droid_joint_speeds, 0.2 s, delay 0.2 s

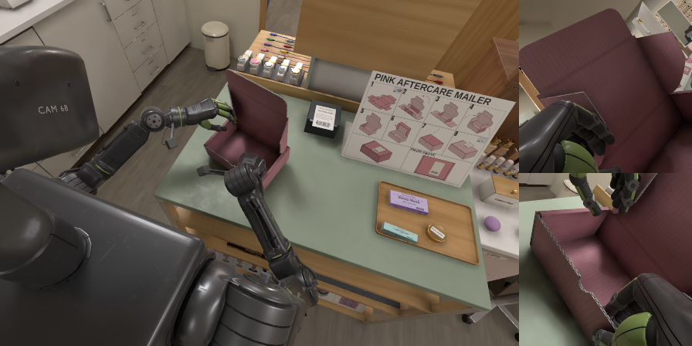R joints 20 17 -41 124 1 -91 36, 430 -60 899, 12 1 -99, 98 17 12, 0, tips 17 40 123, 20 55 126, 4 48 124, -11 43 120, -28 49 109. L joints 22 24 -23 104 66 -39 -31, 542 53 979, 44 -51 -73, -48 56 -68, 23, tips 15 -29 125, 22 -70 127, 4 -64 125, -13 -65 122, -28 -67 109. Torso joints 455. Base. Camera 23 -218 1580, 53 15 -83, 35 -94 5

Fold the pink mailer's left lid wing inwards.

[0.00, 0.00, 0.00, 0.00, 0.00, 0.00, 0.00, 1.00, 0.000, 0.000, 0.000, 0.000, 0.000, 0.000, 0.000, 0.000, 0.000, 0.000, 0.000, 0.000, 0.000, 0.000, 0.000, -0.01, 0.01, 0.00, 0.00, 0.01, 0.00, -0.01, 0.76, 0.000, 0.000, 0.000, -0.004, 0.011, -0.003, 0.000, 0.000, 0.000, 0.000, 0.000, 0.000, 0.000, 0.000, 0.000, 0.000, 0.000, 0.000, 0.00]
